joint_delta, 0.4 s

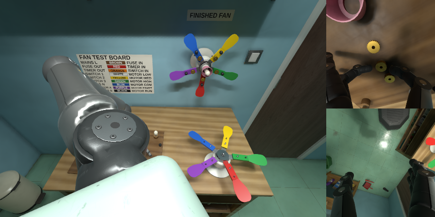R joints -39 143 49 101 -77 37 54, 522 -269 453, 0 0 -100, 0 100 0, 126, tips 0 -75 145, 23 74 147, 0 74 147, -23 74 147. L joints 74 107 -133 106 -31 -7 18, 144 575 17, 2 -2 -100, -45 89 -3, 35, tips 0 27 129, 23 -103 129, 0 -25 131, -23 -103 129. Torso joints 872. Base. Head 64 42. Camera 90 77 785, 32 66 -67, 90 -44 0

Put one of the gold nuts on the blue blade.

R499500500501501499501500 L467468494484540508516501t500499499i500501501m500500500r500500500 T501 B500500500
